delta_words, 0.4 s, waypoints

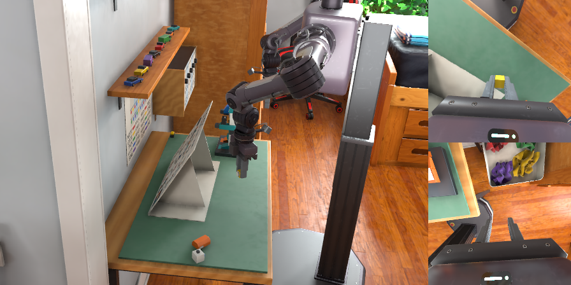R 278 815 2053, 0 100 0, 15 0 99, 36. L 127 805 1399, 0 100 0, 40 0 -92, 20. Base. Camera 954, 2 45 89, 100 -4 0

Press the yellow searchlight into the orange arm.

R right 0 L left 12 up 53 away 140 cw 9 close 6 B500500500
